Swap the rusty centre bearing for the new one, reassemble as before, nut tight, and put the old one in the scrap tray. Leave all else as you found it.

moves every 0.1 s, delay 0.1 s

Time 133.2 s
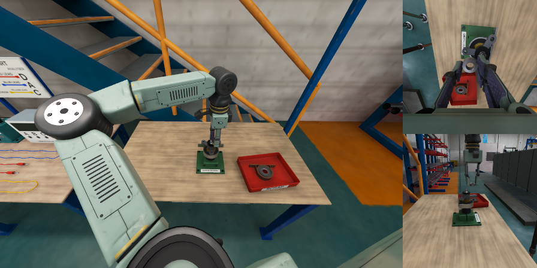C542 R513599355500600500492500600030e435543309

R493503515500490500500
R495503511500492500500
R497502507501495500500
R498501503
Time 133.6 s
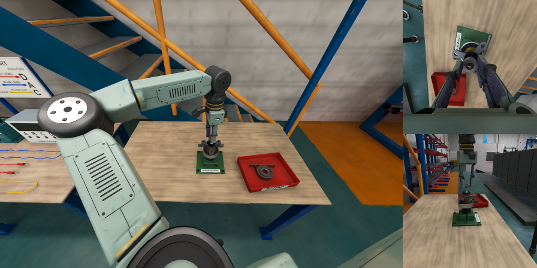C542 R510601361500600500479500598030e436543310

R499500501500499500500
hold
hold
R500500499500499500500
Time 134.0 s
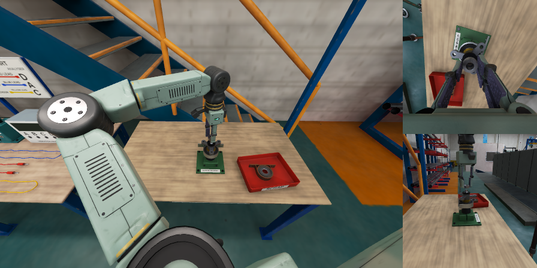C542 R510601361500600500477500597030e436543310

R501500499500494500500e500502501
R501500500500490500500
R501502500500492500500
R500503500
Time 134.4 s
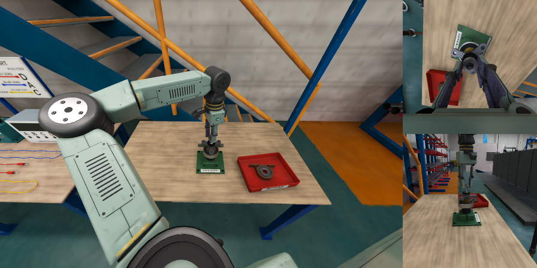C542 R510601361500600500467500595030e436543310

R500504500
R500504500
R500505500
R500505500
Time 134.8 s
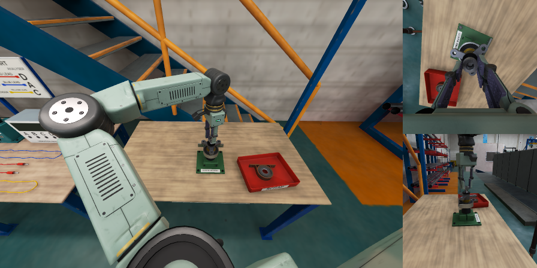C542 R510603361500600500467500594030e436543310

R500505500
R500504500
R500504500
R500504500
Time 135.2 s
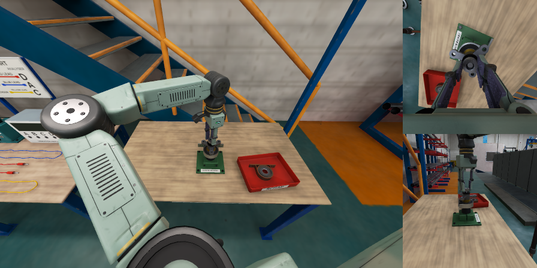C542 R510605361500600500467500594030e435544310

R500503500
hold
hold
R500501500500524500500
R500502500500548500500
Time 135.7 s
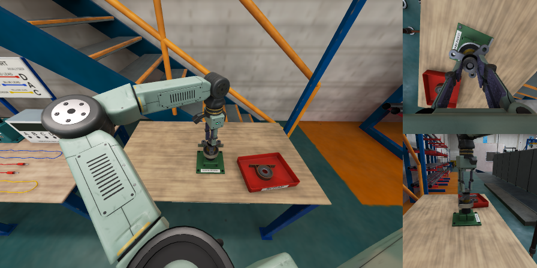C542 R510606361500600500467500594030e435544310

R500502500500560500500
R500502500500559500500
R500502500500561500500e496522506
R500501500500560500500
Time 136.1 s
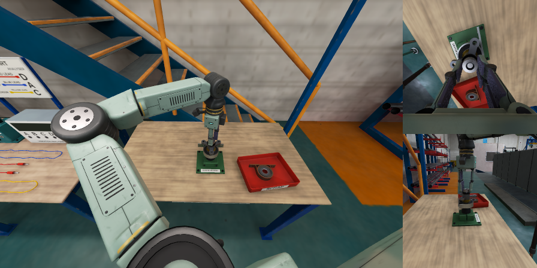C542 R510606361500600500541500591030e434551312

R500501500500560500500
R500501500500560500500
R500501500500559500500
R500501500500559500500e500504501
